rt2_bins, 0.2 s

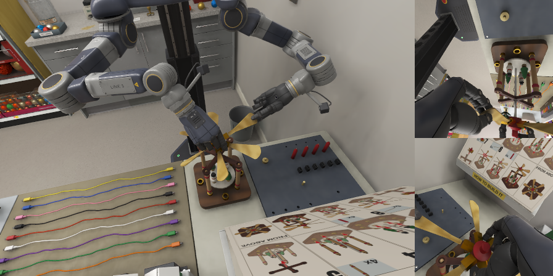R 503 43 246, -14 27 -95, 92 40 -2, 34, tips 15 13 124, 15 80 125, 6 44 75, -10 41 66, -21 39 60. L 443 179 249, 36 -93 -4, 53 16 84, 0, tips 16 -40 124, 24 -53 125, 7 -53 125, -10 -43 56, -22 -42 50. Base. Camera 883 -16 708, -65 5 -76, 19 98 -9

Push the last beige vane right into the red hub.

0 128 129 127 128 128 128 167 128 128 128 128 128 128 128 128 128 128 128 128 128 128 128 129 125 128 128 128 128 255 128 128 128 128 128 128 128 128 128 128 128 128 128 128 128 128 128 128
